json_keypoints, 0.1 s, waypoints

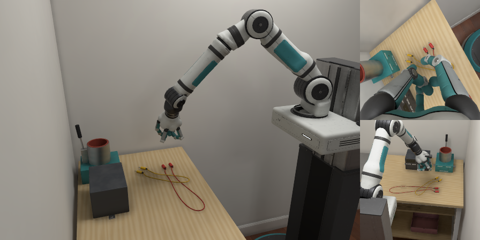R 611 -249 210, 3 -51 -86, -6 86 -51, 38, tips 0 28 100, 15 -5 146, 16 22 108, -16 21 108, -15 -5 146. Base. Camera 906 969 773, -26 -89 -37, -96 28 -1
{"arm": {"points": [607.0, -188.3, 313.2, 612.7, -274.5, 225.0, 609.5, -224.5, 195.2], "thumb": [0.0, 27.9, 100.1], "index": [15.3, -4.8, 146.3], "middle": [16.1, 21.6, 108.4], "ring": [-16.0, 21.4, 108.3], "little": [-15.5, -4.7, 146.1]}, "base": [0.0, 0.0, 0.000]}

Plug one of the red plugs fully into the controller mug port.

{"arm": {"points": [607.2, -188.5, 283.3, 612.9, -274.5, 195.0, 609.6, -225.0, 165.5], "thumb": [0.0, 27.9, 100.4], "index": [14.8, -4.4, 146.0], "middle": [16.0, 21.9, 108.8], "ring": [-16.0, 21.6, 108.8], "little": [-15.8, -4.7, 146.2]}, "base": [-0.1, 0.2, 0.000]}
